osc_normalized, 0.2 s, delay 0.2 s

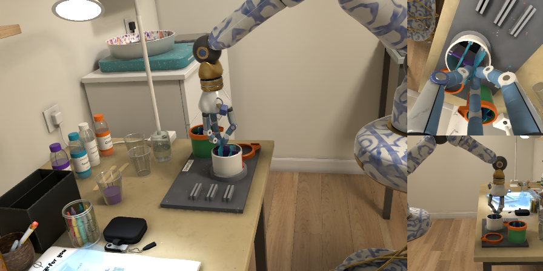R 582 -47 122, -4 4 -100, 96 -26 -4, 2, tips 0 -11 147, 7 4 146, -7 4 145. Camera 560 893 566, 6 -91 -41, -99 -2 -11

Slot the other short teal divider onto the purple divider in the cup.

[-0.053, -0.104, 0.036, -0.005, -0.013, -0.051, 0.84, 0.000, -0.033, 0.000, 0.036, 0.017, 0.006, -0.025, 0.018, 0.006]
